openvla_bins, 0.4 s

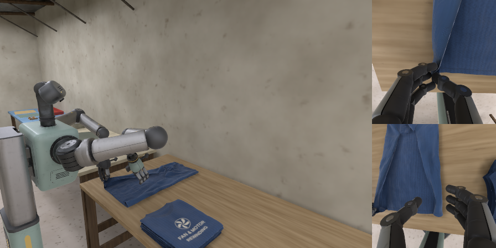R -274 315 1371, 12 79 60, 74 33 -59, 49, tips 0 -34 145, 23 33 147, 0 33 147, -23 32 146. L -538 366 1552, 0 97 23, 69 17 -71, 0, tips 0 4 142, 23 -3 144, 0 -13 147, -23 -2 143. Base. Camera 804, 1 -97 -24

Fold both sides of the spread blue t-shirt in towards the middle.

128 128 128 128 128 128 101 128 128 128 128 128 128 128 128 128 128 128 128 139 141 108 138 121 138 0 128 128 128 128 128 128 128 128 128 128 128 128 128 128 128
